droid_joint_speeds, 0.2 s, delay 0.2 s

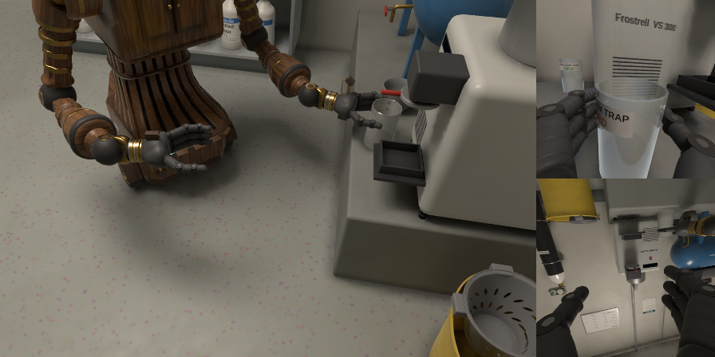R joints -16 16 116 97 -49 -168, 480 -109 474, 57 82 0, -82 57 0, 104, tips 0 -62 145, 23 60 146, 0 60 146, -23 60 147. L joints -14 18 102 103 34 6, 558 453 403, 87 50 0, 50 -87 0, 82, tips 0 55 145, 23 -44 147, 0 -44 147, -23 -44 147. Torso joints 277. Camera 1199 -434 1166, -57 42 -71, 57 82 2

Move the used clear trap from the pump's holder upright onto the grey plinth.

[0.00, 0.00, 0.00, 0.00, 0.00, 0.00, 0.17, 0.000, 0.000, 0.000, 0.000, 0.000, 0.000, 0.000, 0.000, 0.000, 0.000, 0.000, 0.000, 0.00, 0.00, 0.00, 0.00, 0.00, 0.00, 0.14, 0.000, 0.037, 0.000, 0.000, -0.058, 0.000, 0.000, -0.063, 0.000, 0.000, -0.063, 0.000, 0.001]
